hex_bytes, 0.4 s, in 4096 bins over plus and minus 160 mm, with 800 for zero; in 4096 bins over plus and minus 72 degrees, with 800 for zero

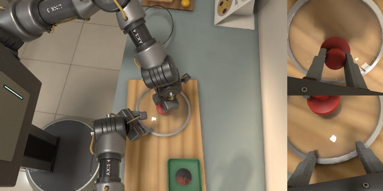R -11 872 236, 48 81 33, 57 0 -82, 72. L 69 832 293, 0 100 0, 39 0 -92, 32. Base. Camera 909, -1 93 37, 100 1 0

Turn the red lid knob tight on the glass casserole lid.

80080080080080080057D7FC7FC8048008027E79B9800800800
